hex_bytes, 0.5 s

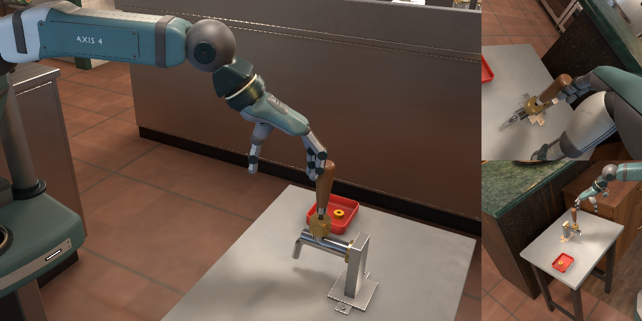R 68 405 695, 0 100 0, 99 0 -15, 83, tips 15 -4 124, 23 92 127, 7 97 125. Camera 1490, 0 49 87, 100 1 0

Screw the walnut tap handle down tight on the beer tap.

75E9D38077F87FB8431B18008008007F884D7EC800800800
